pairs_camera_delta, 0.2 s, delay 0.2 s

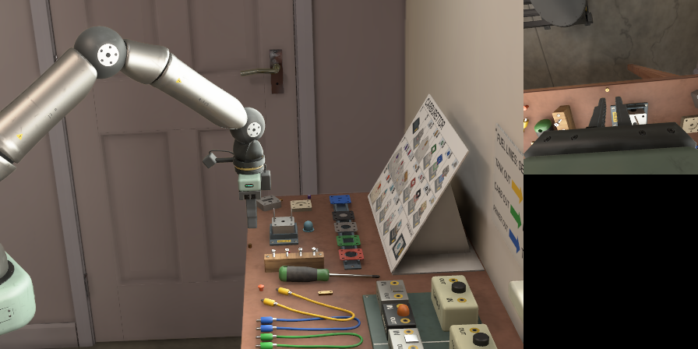R -21 102 1947, 5 93 37, 1 -37 93, 17. Base. Camera 845, -5 -93 -35

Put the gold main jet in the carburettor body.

position x=-8 y=+25 z=+3 rotation rx=-0.9 ry=+0.2 rz=-0.2 | base forward=+0 left=+0 turn_left=+0.0
